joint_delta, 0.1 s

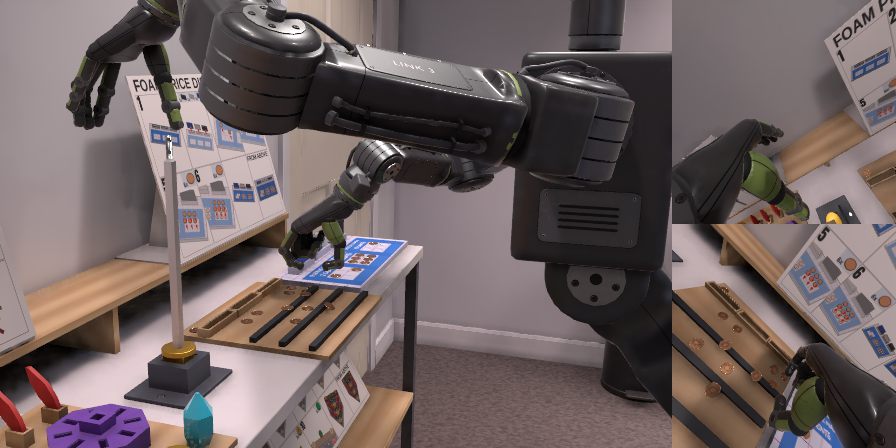R joints 52 46 -66 125 34 -81 61, 443 -134 45, 1 1 -100, 98 18 1, 18, tips 17 24 107, 17 69 108, 7 44 74, -10 40 66, -21 39 59. L joints 102 40 -71 91 71 -92 47, 563 190 324, 0 0 -100, -100 0 0, 96, tips 15 12 123, 21 -106 124, 4 -106 125, -13 -107 122, -28 -104 102. Torso joints 354. Base. Camera 45 958 395, 30 -93 -22, -95 -31 1

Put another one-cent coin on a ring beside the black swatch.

R521374459464434396591501t500500501i500500499m500500500r500500500l500500500 L499501500502500501501500 T501 B500500500
